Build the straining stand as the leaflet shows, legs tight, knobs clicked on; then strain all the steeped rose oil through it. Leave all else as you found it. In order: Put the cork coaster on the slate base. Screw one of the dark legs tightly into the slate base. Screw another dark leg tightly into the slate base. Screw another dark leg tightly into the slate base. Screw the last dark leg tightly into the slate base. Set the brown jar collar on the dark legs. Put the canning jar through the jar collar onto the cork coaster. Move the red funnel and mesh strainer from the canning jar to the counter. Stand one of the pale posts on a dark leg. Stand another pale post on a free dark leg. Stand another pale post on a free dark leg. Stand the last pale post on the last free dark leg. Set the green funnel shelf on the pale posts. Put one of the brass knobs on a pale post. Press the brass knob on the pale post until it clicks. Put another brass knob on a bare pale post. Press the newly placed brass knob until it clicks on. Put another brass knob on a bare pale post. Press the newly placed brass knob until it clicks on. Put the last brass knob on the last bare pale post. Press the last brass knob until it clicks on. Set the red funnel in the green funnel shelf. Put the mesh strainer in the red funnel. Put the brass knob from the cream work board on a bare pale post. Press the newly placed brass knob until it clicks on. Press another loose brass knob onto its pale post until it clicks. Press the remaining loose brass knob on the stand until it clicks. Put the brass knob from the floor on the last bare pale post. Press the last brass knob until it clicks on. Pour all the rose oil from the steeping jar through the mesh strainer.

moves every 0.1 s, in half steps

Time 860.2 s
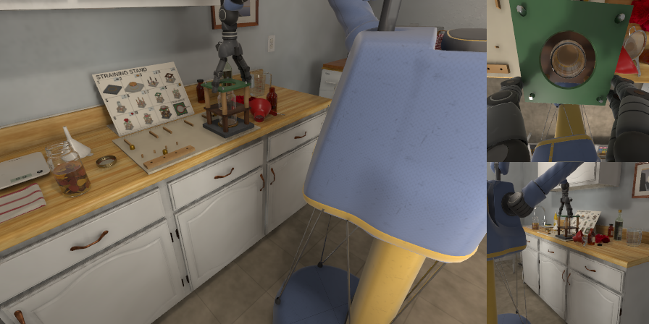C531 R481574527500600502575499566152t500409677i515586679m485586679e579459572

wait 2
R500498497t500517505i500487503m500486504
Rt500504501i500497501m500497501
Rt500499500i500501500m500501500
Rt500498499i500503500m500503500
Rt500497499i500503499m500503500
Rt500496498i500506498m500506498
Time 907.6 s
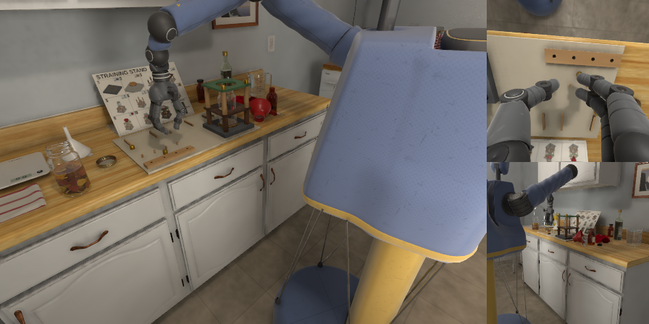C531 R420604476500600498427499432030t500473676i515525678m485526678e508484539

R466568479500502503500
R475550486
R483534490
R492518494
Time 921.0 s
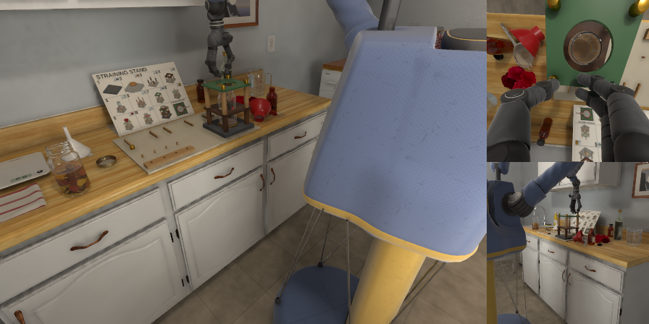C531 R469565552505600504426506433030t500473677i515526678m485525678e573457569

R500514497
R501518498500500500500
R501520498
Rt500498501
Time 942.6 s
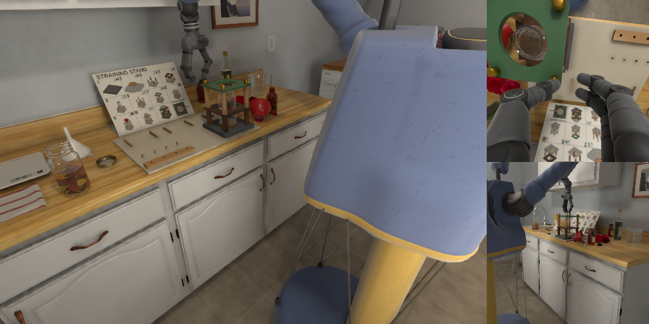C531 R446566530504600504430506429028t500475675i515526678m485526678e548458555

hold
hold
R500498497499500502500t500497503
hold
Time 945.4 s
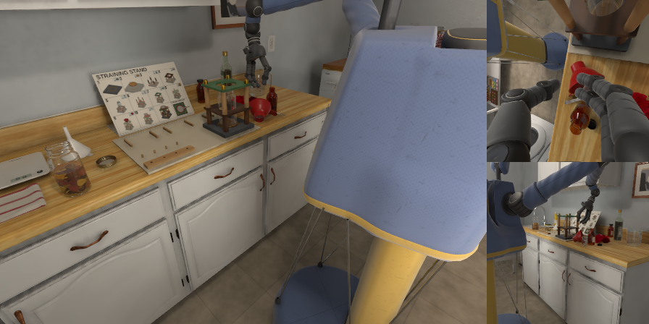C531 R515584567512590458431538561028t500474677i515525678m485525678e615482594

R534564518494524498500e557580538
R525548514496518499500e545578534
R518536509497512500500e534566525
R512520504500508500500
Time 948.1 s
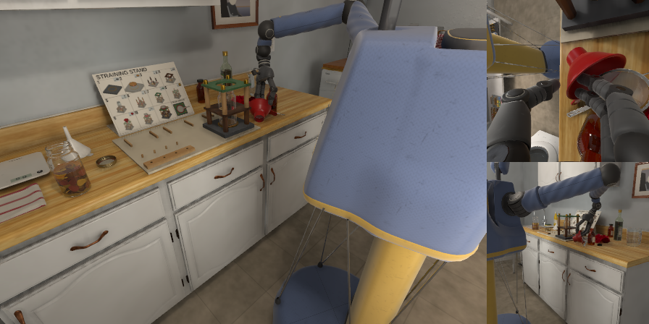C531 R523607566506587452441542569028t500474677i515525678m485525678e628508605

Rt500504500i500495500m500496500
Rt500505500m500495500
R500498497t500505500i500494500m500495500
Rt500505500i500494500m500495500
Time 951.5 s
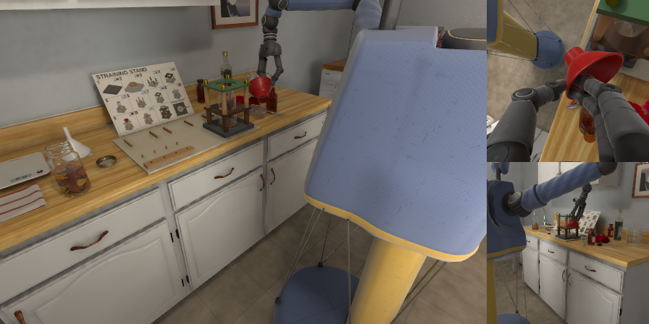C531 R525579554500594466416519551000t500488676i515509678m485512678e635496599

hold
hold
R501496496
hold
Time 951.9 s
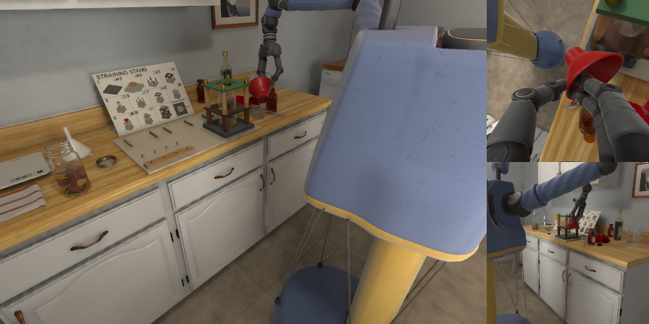C531 R525579554501594466416519551000t500488676i515509678m485512678e635495599

hold
hold
hold
hold
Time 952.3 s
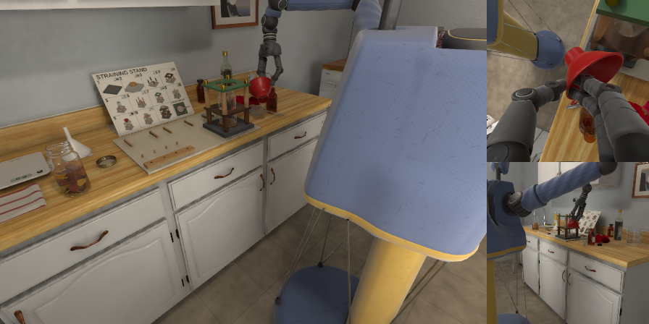C531 R525579554501594466416519551000t500488676i515509678m485512678e635495599

R497478498507490500500
R493458500516478502500
R487440500522468504500e471426468
R483434502525464506500e477404450
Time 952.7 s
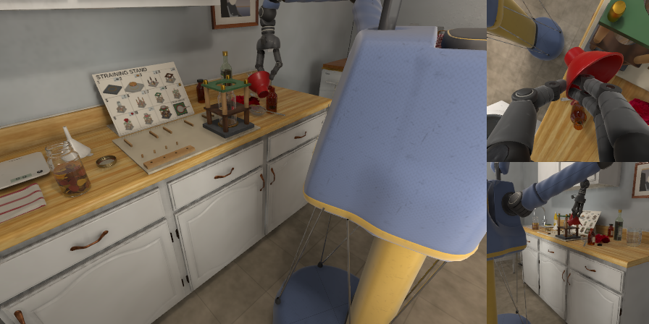C531 R524570555503597477408512538000t500488676i515509678m485512678e631486595

R482432504526462509500e484408448
R480434503524460511500e490430457
R479438504523460512500e495450466
R476440502524460515500e502460471
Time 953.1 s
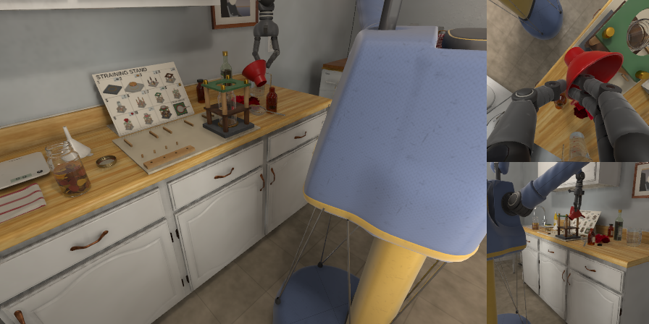C531 R519557556499600494401500511000t500488676i515509678m485512678e628470585

R472442501522462517500e508470476
R468444499521462518500e512478481
R464452498520462520500e516490489
R457458497519460522500e516502499
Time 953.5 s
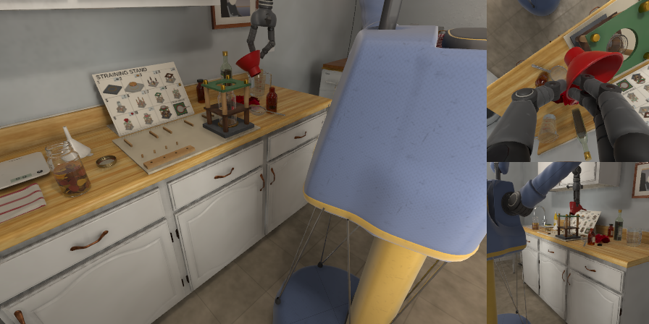C531 R511547557486599507402487482000t500488676i515509678m485512678e630464580

R448466496516460522500e508520513
R442474494515462524500
R438484489512462527500
R439492484510462527500
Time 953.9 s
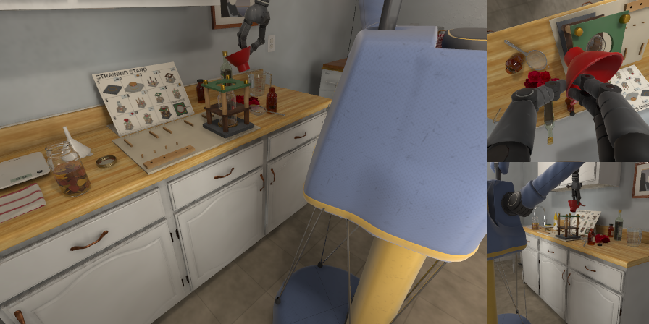C531 R498542556467594509415475454000t500488676i515509678m485512678e630467582

R444502481507460528500e516562542
R450512477507460528500e518576549
R455522476504462528500e519596557
R459526474501464528500e521602556
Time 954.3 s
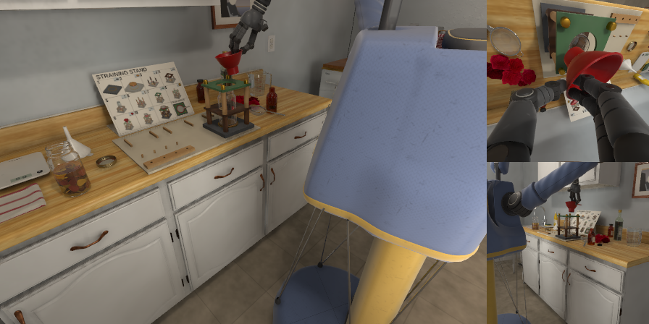C531 R487546552449586501436463432000t500488676i515509678m485512678e631479591

R466530472500466527500
R473528472498470523500
R482522477498478516500
R488516483499486512500
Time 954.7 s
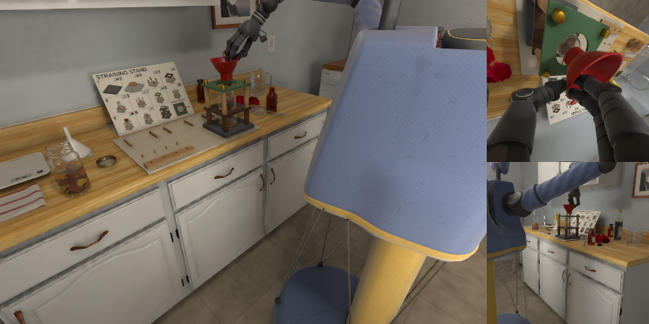C531 R482551547439578490456456422000t500488676i515509678m485512678e634493597

R494508488498492506500
R500502493498496503500
hold
hold
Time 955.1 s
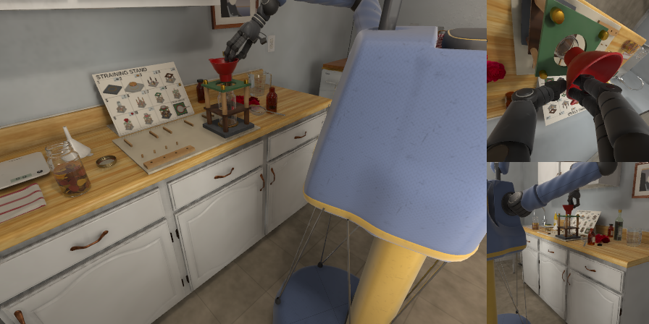C531 R481552547437577488459454421000t500488676i515509678m485512678e636496599

hold
hold
R501500496
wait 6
R500500497
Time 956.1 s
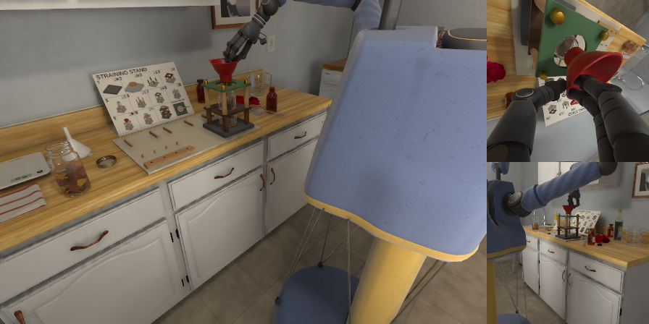C531 R481552546437577488459454421000t500488676i515509678m485512678e636496599

R500504497
R500508497
R502508497497500500500
R502508497
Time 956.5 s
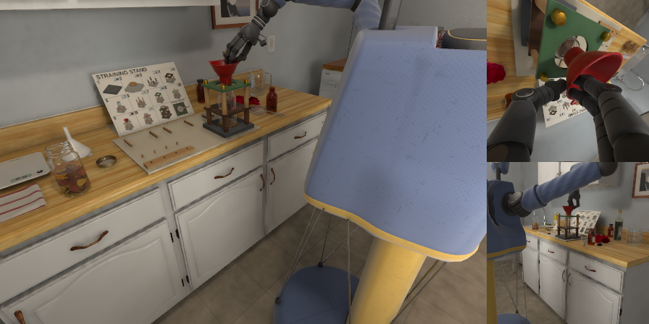C531 R481554546437577487459454422000t500488676i515509678m485512678e636497599

R501508498
R500508497
R501510496
R501510496
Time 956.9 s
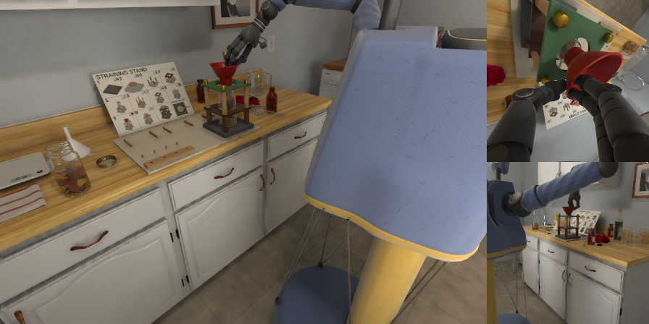C531 R481557547437577487459453422000t500488676i515509678m485512678e636499600

R501508496
R500508497e507504500
R500508497e509506502
R502508497
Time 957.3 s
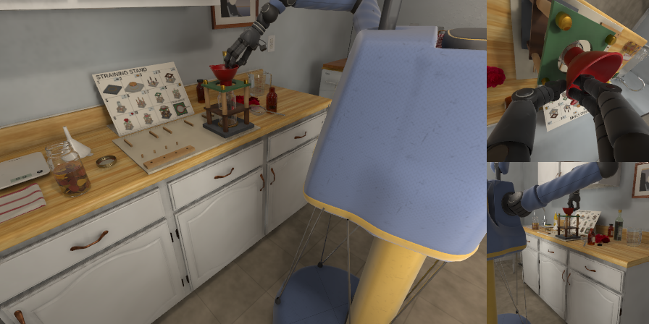C531 R481559547437577487459453422000t500488676i515509678m485512678e636499600

R502510497
R501510498
R500510497
R501508496
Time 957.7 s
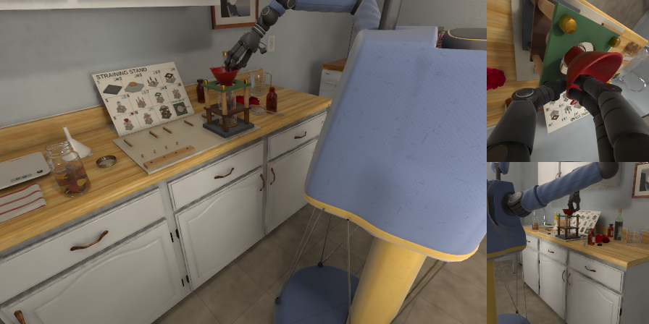C531 R481562547437577487459453422000t500488676i515509678m485512678e636500601

R501508496
R501508496
R501510496
R501510496
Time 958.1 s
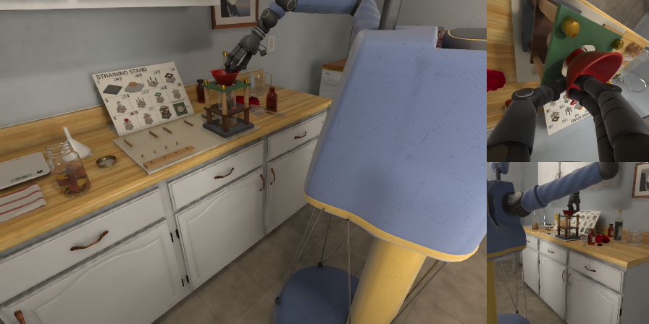C531 R481564547437577487459453422000t500488676i515509678m485512678e635501601

R500508497
R500508497
R501508496
R501508496
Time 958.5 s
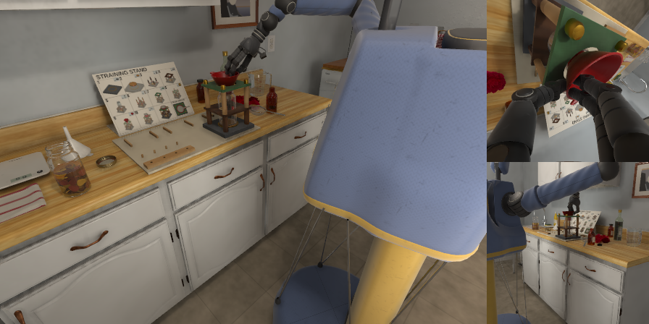C531 R481567547437577487459453422000t500488676i515509678m485512678e635502602

R502508497
R502510497
R500508497
R500502497
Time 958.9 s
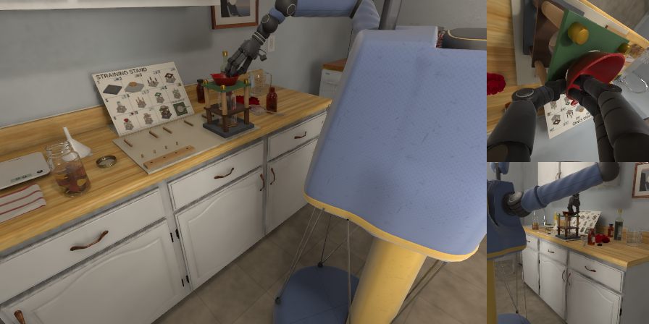C531 R482569547437577487459453422000t500489676i515510678m485512678e635504602

R500496497
hold
hold
hold
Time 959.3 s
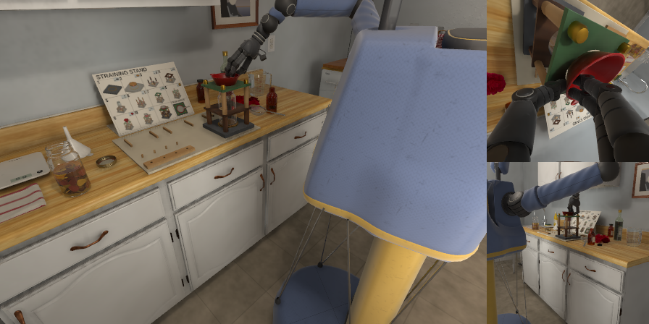C531 R481568547437577487459453422000t500488676i515510678m485512678e635504602

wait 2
Rt500506497i500495498m500494498
Rt500499500i500499500m500499500
Rt500498500i500502500m500502500
Rt500497500i500503500m500503500
Rt500496500i500504500m500504500
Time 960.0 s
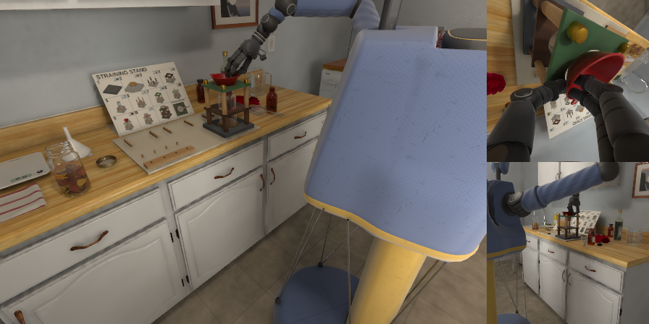C531 R481568547437577487459453422004t500486676i515512678m485514678e635503602

Rt500495500i500507500m500505500
Rt500494501i500505500m500503500
Rt500493501
Rt500493502
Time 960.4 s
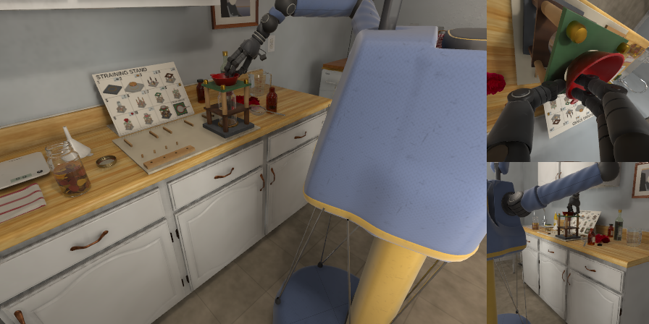C531 R481568547437577487459453422011t500484675i515517678m485517678e635503602

Rt500492502
hold
Rt500492503
hold
Rt500492503
Rt500492503
R504496498t500491503
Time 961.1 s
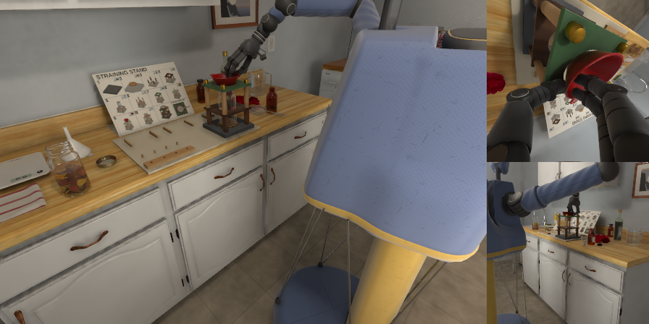C531 R481568547437577487459453422013t500482676i515518678m485517678e635503602

R508486499
R514476498
R518466499
R523460500t500504499
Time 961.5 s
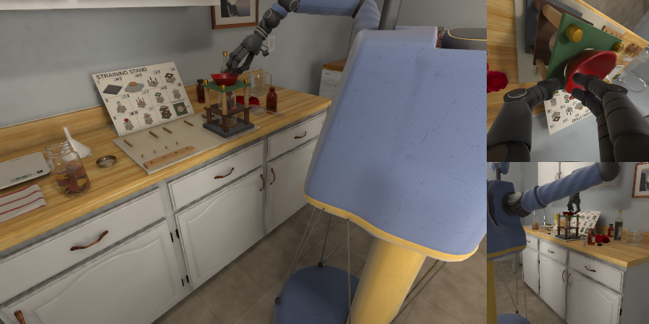C531 R485563547437577487459453422021t500474678i515518678m485517678e638504601

R526458502t500506499
R520466500t500506498
R510482500t500504499
hold
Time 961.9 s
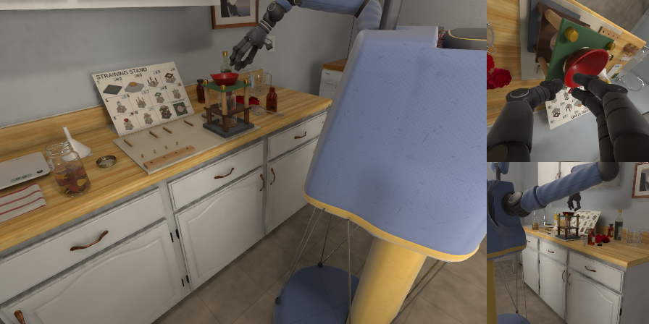C531 R488558548437577487459453422015t500480677i515518678m485517678e642504601

hold
hold
R511480498t500492500i500508500m500508500e518502496
R522466504501498498500t500483500i500517500m500517500e528500493
